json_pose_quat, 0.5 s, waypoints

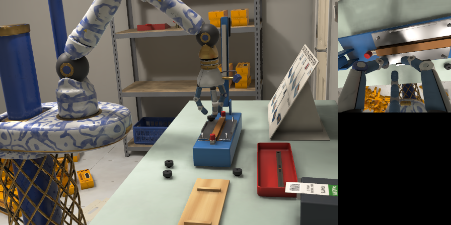R 529 47 986, 1 6 -100, -63 -77 -5, 34, tips 0 -25 146, 22 12 147, -21 13 146. Base. Camera 764 -1236 1367, -28 92 -28, 96 27 -7
{"arm": {"position": [0.529, 0.047, 0.986], "rotation": [0.029, -0.941, 0.336, 0.007], "gripper": 0.034, "thumb": [0.000, -0.025, 0.146], "index": [0.022, 0.012, 0.147], "middle": [-0.021, 0.013, 0.146]}, "base": [0.000, 0.000, 0.000]}

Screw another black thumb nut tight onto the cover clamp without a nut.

{"arm": {"position": [0.579, -0.069, 0.986], "rotation": [0.015, -0.999, -0.043, 0.010], "gripper": 0.035, "middle": [-0.022, 0.013, 0.146]}}
